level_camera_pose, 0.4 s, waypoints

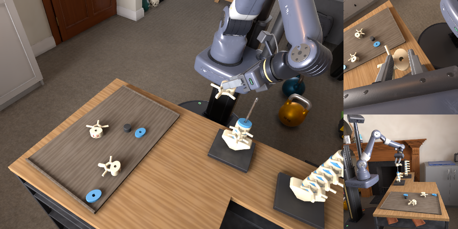R 216 419 540, -49 73 47, 69 0 72, 33. Base. Camera 716, 7 73 68, 100 -9 0
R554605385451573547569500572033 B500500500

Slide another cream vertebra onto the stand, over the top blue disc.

R576601378439573529544501590000
